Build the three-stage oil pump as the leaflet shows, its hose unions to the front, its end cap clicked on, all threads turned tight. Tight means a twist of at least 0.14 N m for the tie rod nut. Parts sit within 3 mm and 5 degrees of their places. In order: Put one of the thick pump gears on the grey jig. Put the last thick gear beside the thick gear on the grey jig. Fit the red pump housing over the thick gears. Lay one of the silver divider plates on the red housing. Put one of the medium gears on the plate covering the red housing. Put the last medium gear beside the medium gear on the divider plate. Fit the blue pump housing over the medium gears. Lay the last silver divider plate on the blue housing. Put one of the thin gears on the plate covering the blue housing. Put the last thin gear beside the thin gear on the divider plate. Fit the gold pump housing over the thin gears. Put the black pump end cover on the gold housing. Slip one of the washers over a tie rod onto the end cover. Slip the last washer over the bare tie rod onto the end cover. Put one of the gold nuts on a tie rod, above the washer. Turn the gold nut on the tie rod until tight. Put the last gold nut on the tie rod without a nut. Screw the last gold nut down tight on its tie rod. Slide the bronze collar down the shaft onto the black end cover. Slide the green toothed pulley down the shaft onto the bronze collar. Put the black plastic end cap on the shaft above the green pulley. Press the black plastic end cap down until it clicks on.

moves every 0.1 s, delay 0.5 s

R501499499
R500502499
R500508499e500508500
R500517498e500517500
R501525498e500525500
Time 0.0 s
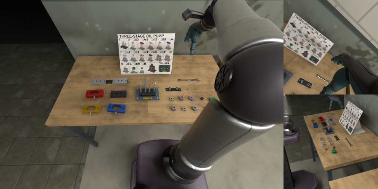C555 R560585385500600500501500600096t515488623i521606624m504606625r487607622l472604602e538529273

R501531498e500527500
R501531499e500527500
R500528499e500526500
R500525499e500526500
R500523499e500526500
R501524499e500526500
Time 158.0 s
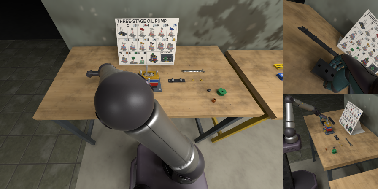C555 R462641372501600500498500600048t515514624i521577625m504577626r487577622l473572609e498543275

R538443500t501537490m501488497
R545452500t501536490i499480496
R553463499500500501500t501535491i499481496
R561479499t501534491i499482496m500489497r500496499
R565491500t501532492i500483496
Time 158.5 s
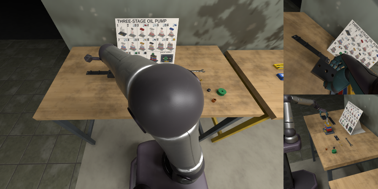C555 R472616372501600500498500600048t515514624i521577625m504577625r487577622l473572609e515535270

R568499500i500483497m500490498
R565502500t501531493
R550501500
R532500500
Rt500530493i499484497r500497500
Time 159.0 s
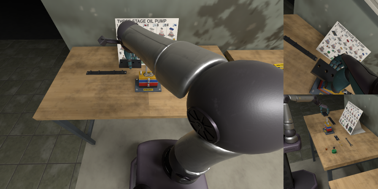C555 R494602372500600500498500600048t515514624i521577625m504577625r488577621l473572609e533531265

R505499499
hold
Rt501531493i500483497r500496499
R501499499
hold
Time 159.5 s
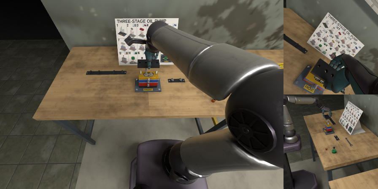C555 R513603373499600500499500600048t515514624i521577626m504577626r488577621l473572609e540530262

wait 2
R501500500499499499500
R500501500
R500503500
R501504500500499500500
R501505499
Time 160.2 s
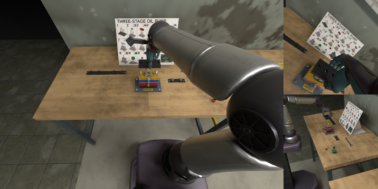C555 R514603373500600500498500600048t514514624i521577626m504577626r487577621l473572609e541530262

R501506499
R501506499
R501504499
hold
hold
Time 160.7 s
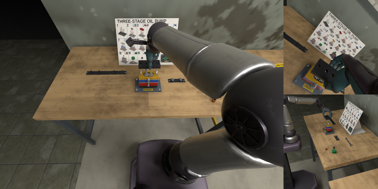C555 R514605373501600499497501600048t514514624i521577626m504577626r487577621l473572609e539530263

R501499499
hold
Rt502530493
R501501499
R501505499
R501509499
R501512499
R501512499
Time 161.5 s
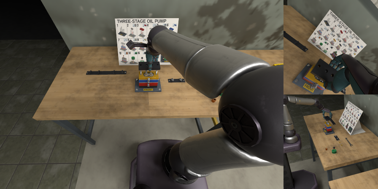C555 R514607373501600499497501600048t514514624i521577626m504577626r487577621l473572609e539530263

R501509499
R501505499
hold
hold
hold
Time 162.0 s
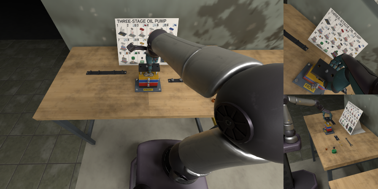C555 R514611373501600499497501600048t515514624i521577626m504577626r487577621l473572609e537530264

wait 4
R501499499501500501500
R501500499501499502500
R501502498
R502503499
R501505499500500501500
R501506499
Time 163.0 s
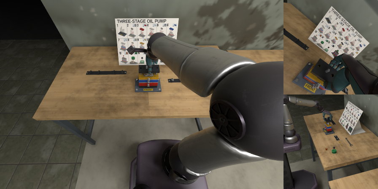C555 R514613373500600500497500600048t515514624i521577626m504577626r487577621l473572609e536530264

R501506499
R501506499
R501505499
R501505499
R501505499
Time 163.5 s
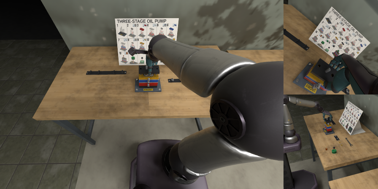C555 R514615373498600500496500600048t515514624i521577626m504577626r487577621l473572609e536530265

R501506499
R501506499
R501506499
R501506499
R501506499
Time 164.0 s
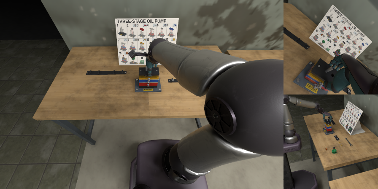C555 R514618373498600500496500600048t515514624i521577626m504577626r487577621l473572609e535531266

R501504499t501531493m500489497r501496500
hold
hold
R501500499t501524496i499487498m501492498r500497500
Rt500508499i500496499m500497499r500499500
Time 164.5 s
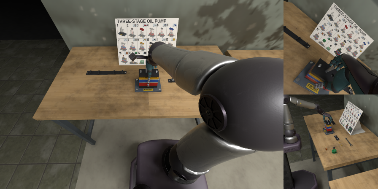C555 R514621373499600500496500600048t515514624i521577626m504577626r487577621l473572609e534531267

Rt500499500i500501500m500501500r500501500l500501500
Rt500497500i500503500m500503500r500504500l500504500
Rt500496500i500505500m500505500r500506500l500506500
Rt500491500i500511500m500512500r500510500l500516500
Rt500494500i500508500m500508500r500507500
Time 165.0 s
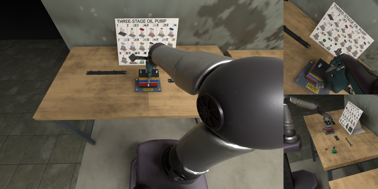C555 R514621373498600500496500600049t515513624i521577626m504577625r488577622l473572609e533531267

Rt500497500i500504500l500509499
Rt500501500
Rm500499500
R501499499
hold
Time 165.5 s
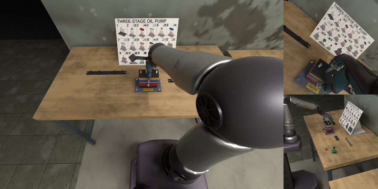C555 R514621373498600500496500600068t515505624i521587626m504588626r488587622l473588610e533531267

R501497499
R501488499
R501476499
R501461499
R501453499
R501455499
R501464499
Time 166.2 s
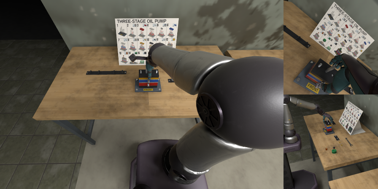C555 R514621373498600500496500600067t514506624i521588626m504587626r488587622l473587610e534531267

R501479499
hold
R501497499
hold
hold
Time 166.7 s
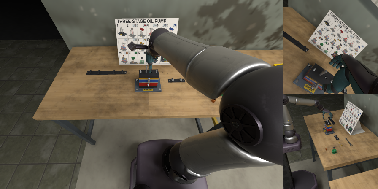C555 R514605373498600500496500600067t514506624i521588626m504587626r488587622l473587610e540530262

Ri500501500
Rt500496500i498505500m500488496r500494499l499501500
Rt500490500i496512500m501466479r500472489l501484501
Rt501485499i495515498m502460462r502455466l505458487
Rt501486499i496512498m502471459r502462450l507453463
Rr502481460l504472451
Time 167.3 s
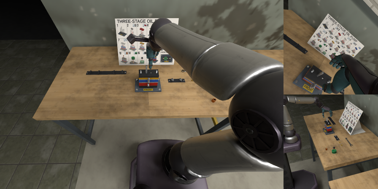C555 R514601373498600500496500600067t514506624i521588626m504587626r488587622l473587610e541530262

Rl501493466
Rm500499494
Rm500501495r500500498
Rt500504501i500495501r500501497l500501497
R510499502t500516501i500483500r500501497
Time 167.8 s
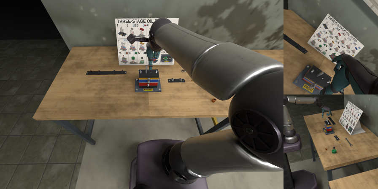C555 R514601373498600500496500600071t515489623i516605624m506544581r490540574l479537576e541530262

R523500505t500516500i500484498
R540501509t500513497i500486492
R552505512t500509491i501487484
R558514513500501500500t500511484i501489486
R557525513t500509486i501490491e480502518
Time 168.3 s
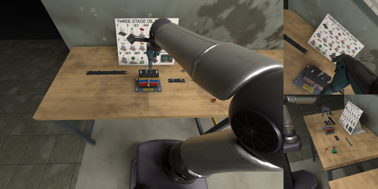C555 R514601373499600500496500600063t516493624i515598625m506544574r490540567l478539561e541530262

R551537511500501499500t501511491i501491498e476503525
R544545510501501499500t501510497i501489500
R539551508t501510499i500495500
R538554508501501499500i500499499
R535556507t500504498i501493497m500500499r500500498l501500498
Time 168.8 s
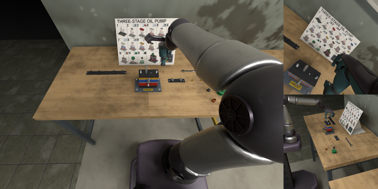C555 R534605378498600500497500600030t516515610i516575608m506544574r490540566l478539560e537530265

R530557506t500500499i500497500m501500500r500501500l501500500
R520549503t500501500m500500501
R511536501t500501500i500500501m500500501r500500501
R504519499t501509497i502491496m500500498r500500498l500500498
Rt500501500i500499500m500499500r500499500l500500499
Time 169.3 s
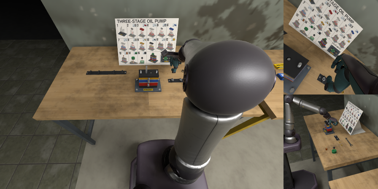C555 R552627382499600500498500600013t517527607i517566607m506544574r490540566l479539560e531533281

R500501499t500500501i499502501m500500501
R500499500500501500500t500497502r500500501l500500501
hold
Ri500501500
hold
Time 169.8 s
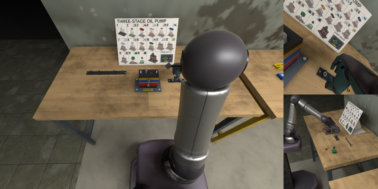C555 R557642383500600500498500600005t517531605i518560606m506543573r490540565l479539559e534536291

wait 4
R500499499
hold
hold
R499505499500499500500
R498512500
R498520500
R500523500e503506515
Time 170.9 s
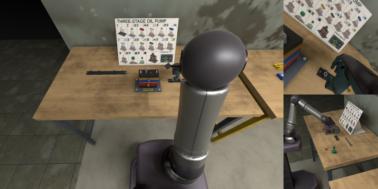C555 R557642383500600500499500600009t517529606i518564608m506544575r490540566l479539560e533536291

R500519499e502505513
R501512499e502503508
R500506499
hold
hold
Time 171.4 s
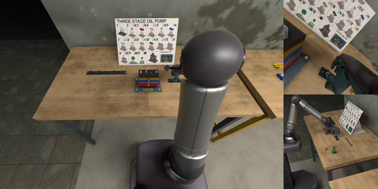C555 R556647383500600500498500600009t517529607i518564608m506544575r490540566l479539560e534537295

hold
hold
Rt500505500i500496500
hold
Ri500496500
Ri500496501
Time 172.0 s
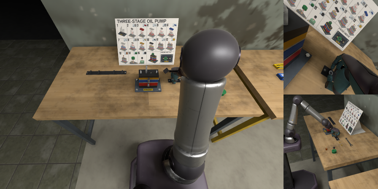C555 R556650384500600500498500600009t518529606i518564607m506544575r490540566l479539560e535538297

R500501498t500500501i500498501
Rt500499499i500499499m500500499
Rt500502498i500497498m500500497r500500497l500500497
Ri501497498l501500497
Rt501503499i501496499m500500497r500500497
Rm500500497r500500497l501501498
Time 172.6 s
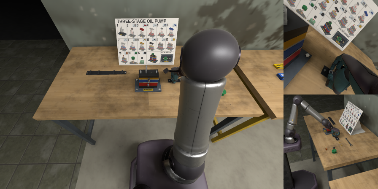C555 R556650384500600501498499600003t518534606i518560608m506544575r490540566l479539560e535538297

Rt500503499m500500497l501500498
Rm500500497r500500497l500500498
Rt500504499m500500497r500500497l500500498
hold
R500499498i500495499m500500497r500501497l500501498
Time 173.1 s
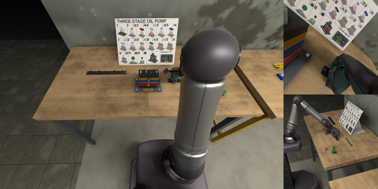C555 R556650384500600500498500600003t518533606i519560607m506544570r490540563l479540556e535538297

R500496498
R500492498m500500497l500501498
R500488499
R500481499t500503498i500497498m500501499r499502499
R499472499t500502499i500498499m500501501r499502501l500500501
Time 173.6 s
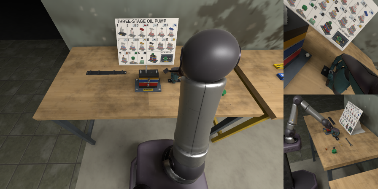C555 R556650384500600500498500600003t518533606i518560607m506544566r490540559l479540553e535538297

R495461498500497500500m500500503r500501502l500499502
R487451497500491500500r500500503
R479445495500484500500m500499503l501499502
R473444493500480500500
R469446492500478500500
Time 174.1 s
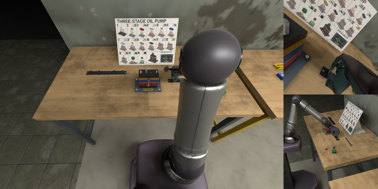C555 R556644383500600500498500600004t518533606i518559608m506544564r490542557l478541552e533537293

R466448492500477500500
R462453491500477500500
R456460490500477500500
R449473488500479500500
R441486487499481500500
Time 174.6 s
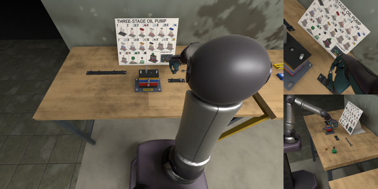C555 R547622382500600500476500597003t518533606i518559608m506543567r490542560l479540554e534532279

R437495486499483501500
R435500486500483501500
R441508487500485501500
R451522489500488500500e489502507
R468529492500492500500
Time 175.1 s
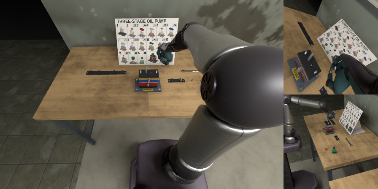C555 R527607378501600500446500584003t518533606i518559608m506543567r490542560l479540554e537531271

R484526496
R496515498
R500507499
hold
hold
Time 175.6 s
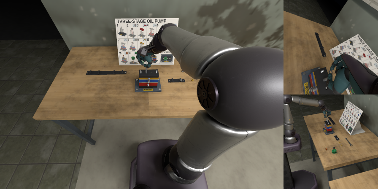C555 R503613373501600500430501572003t518533606i518559608m506543567r490542560l479540554e534531273

hold
hold
hold
hold
R502500499
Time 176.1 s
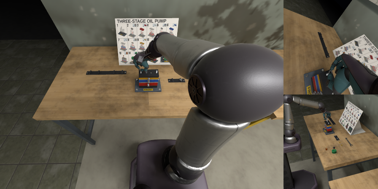C555 R502617373500600500429500571003t518533606i518559608m506543567r490542560l479540554e533532274

hold
R502502498500500501500
R501503498
R501505499
R501505499
R501506499
R501505499
R501506499
R501505499
R501506499
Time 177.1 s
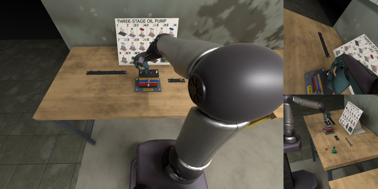C555 R502618372499600500429500571003t518533606i518559608m506543567r490542560l479540554e533532275

R501505499
R501505499
hold
hold
hold
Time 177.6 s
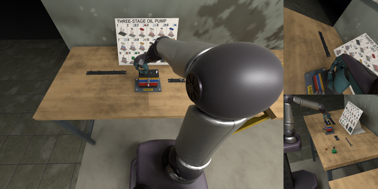C555 R502621372499600500429500571003t518533606i518559608m506543567r490542560l479540554e532532276

Rt500501499i500499499
Rt500499500i500499500
Rt500498500i500502500
R501499499t500496500i500504500
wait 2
Ri499501500
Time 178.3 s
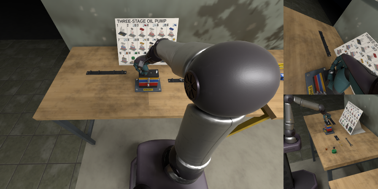C555 R502623372499600500429499571003t518533606i518560607m506543567r490542560l479540554e532532276

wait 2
Ri500501500m500500502r500499502l500500501
R501492499m500500504r500498503l500500502
R501479499m500500505r500498503l500500503
R504464500m500500504r500499503
R510453500500502500500m500500503
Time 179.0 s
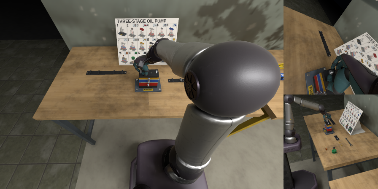C555 R502623372499600500429500571009t518529606i518564607m506543568r490542560l479540554e532532276

R524456503500506500500r500500502l500500502
R541470505500511500500
R556487508500516500500
R564497510500518500500r500500501l501499501
R565504510500519500500
R564510510500519500500
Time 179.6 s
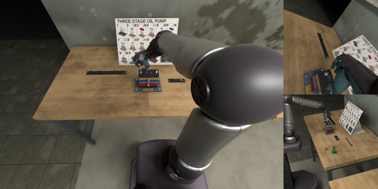C555 R504611373499600500430499572010t518529606i518565607m506543574r490540564l478540557e535531271

R561518509500519500500
R558526508500518500500e493502517
R555533508500518499500
R553538508500518499500
R552539508500518499500
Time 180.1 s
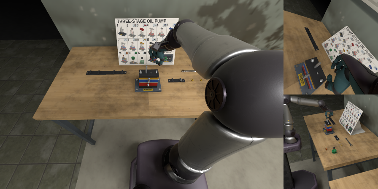C555 R527606377499600500449499586010t518529606i518565607m506543574r490540566l479539560e537531270

R552540507500518500500
R548542507500517500500
R543546505500516500500
R532544504500512499500
R518534502
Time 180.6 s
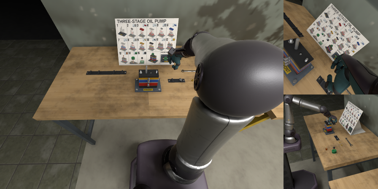C555 R552619381500600500474500597010t518529606i518565607m506543574r490540566l479539560e534533280

R507521500
hold
R500503499501500500500
hold
hold
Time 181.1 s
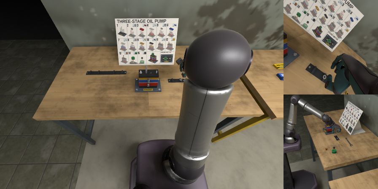C555 R570638384500600500497500600010t518529606i518565607m506543574r490540566l479539560e536537295

R500499499
hold
hold
R499505499
R498511499
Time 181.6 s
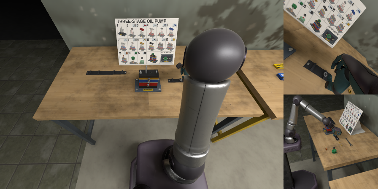C555 R571642384500600500498500600010t518529606i518565607m506543574r490540566l479539560e537538296

R498519498
R499522499
R500519499e501506512
R501512499e500505509
R501505499e498503505
R500501499500500500500e500501502
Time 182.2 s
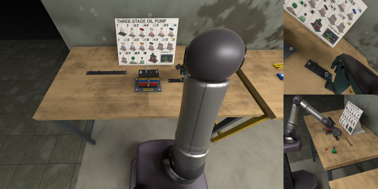C555 R570645384500600500498500600010t518529606i518565607m506543574r490540566l479539560e538538298

hold
hold
Ri500500501
hold
hold
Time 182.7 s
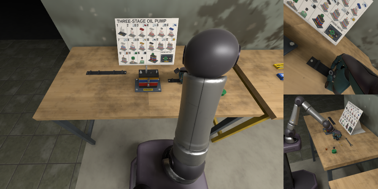C555 R570650383500600500498500600010t518529606i518565607m506543574r490540566l479539560e538540301

Rt500505500i500495500
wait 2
Rt500502500i501495500
Rt500498500i500499500
Rt500500499i500497499m500500499r500501499l500500499
Rt500503498i500497498m500500497r500500497l500500497
Rt501504498i501495498l501500497
